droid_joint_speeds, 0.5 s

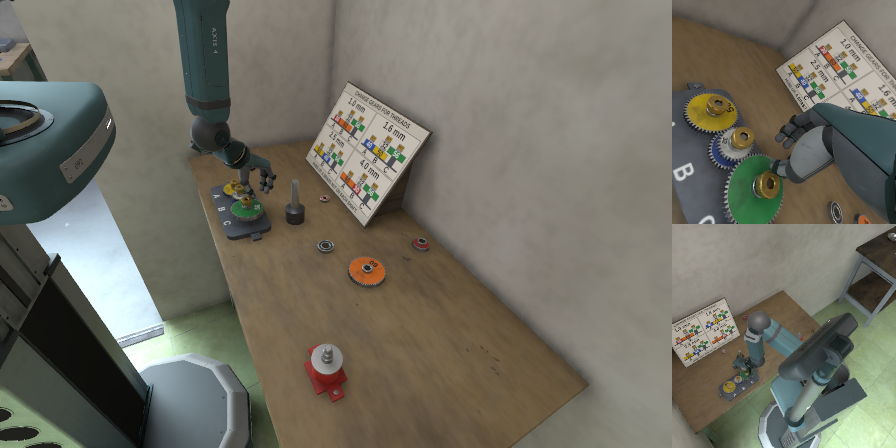R joints -38 57 130 -43 0, 381 269 80, 0 0 -100, 79 61 1, 26, tips 13 29 123, 24 70 125, 6 71 126. Torso joints 865. Base. Camera 373 -461 571, 24 73 -64, 97 -25 8

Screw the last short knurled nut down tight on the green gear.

[0.05, 0.00, 0.01, 0.00, 0.01, 0.59, 0.006, -0.013, 0.001, 0.000, 0.000, 0.000, 0.000, 0.000, 0.000, 0.000, 0.000, 0.000, 0.000]
